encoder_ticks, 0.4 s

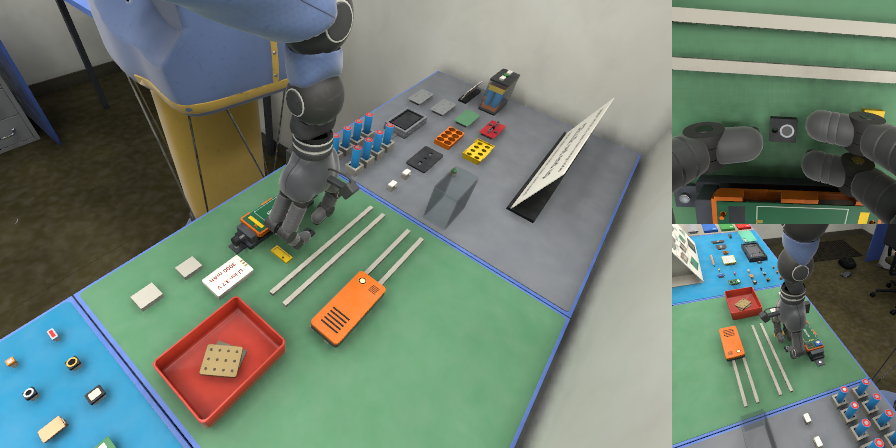R joints 118 32 -124 131 -63 6 -96, 566 -144 819, 0 -3 -100, 16 -99 2, 27, tips 0 -26 158, 15 24 161, -15 24 161. Torso joints 558. Camera 908 -416 1325, -47 47 -75, 64 76 8
3394,2416,637,3542,1331,2121,954,27,0,-26,158,15,24,161,-15,24,161,558

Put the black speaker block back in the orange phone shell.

3386,2415,635,3543,1333,2107,955,27,0,-26,158,15,24,161,-15,24,161,558
